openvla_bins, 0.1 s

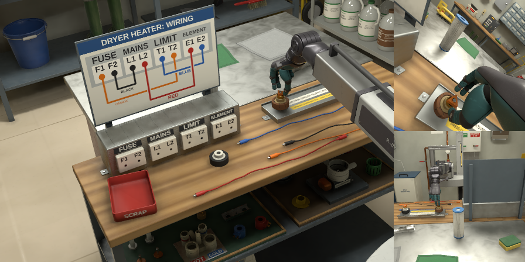R 276 -140 1748, 9 82 56, -43 -48 77, 36, tips 15 22 122, 24 72 123, 6 73 123, -8 32 78, -19 32 71. Base. Camera 1000, -9 -82 -57

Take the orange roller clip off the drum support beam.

128 130 129 128 128 128 95 128 130 128 128 128 128 128 128 128 128 128 128 128 128 128 128 128 128
